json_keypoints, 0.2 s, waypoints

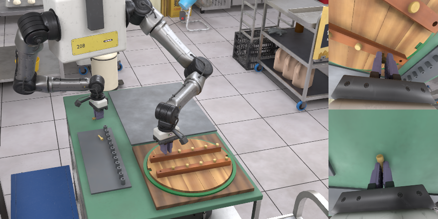R -27 40 853, 0 0 -100, -100 -9 0, 6. L 467 121 928, 0 0 -100, 0 -100 0, 11. Base. Camera 1705 -666 1982, -73 46 -51, 52 85 1
{"right": {"points": [-27.0, 40.1, 972.5, -14.4, 41.4, 852.5, -39.9, 39.2, 852.5]}, "left": {"points": [467.4, 121.4, 1048.5, 466.9, 105.3, 928.5, 466.9, 136.8, 928.4]}, "base": [0.0, 0.0, 0.000]}

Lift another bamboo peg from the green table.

{"right": {"points": [-27.2, 39.6, 972.4, -17.5, 40.7, 852.4, -37.5, 39.0, 852.4]}, "left": {"points": [466.5, 120.8, 1045.5, 466.2, 98.1, 925.6, 466.2, 142.5, 925.4]}, "base": [-0.1, 0.1, 0.000]}
